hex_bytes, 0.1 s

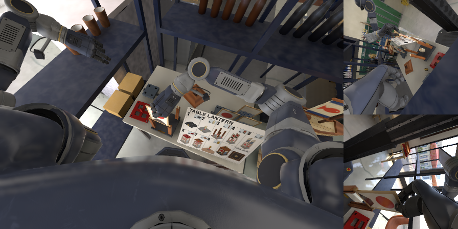R -62 451 206, -56 81 20, -38 -4 -92, 0, tips 16 37 125, 25 52 126, 7 52 126, -10 42 58, -22 41 52. L -330 403 460, 24 87 44, -88 0 47, 36, tips 15 -21 124, 24 -72 125, 7 -72 126, -10 -40 66, -21 -39 60. Base. Head 8 67. Camera 806, 0 92 39, 100 0 0

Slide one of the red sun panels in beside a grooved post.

83C7FC852800800800FFF800800800800800800800800800800800800800800800800800800800800800A03800800800800800800800800800800800800800800800800800800800800
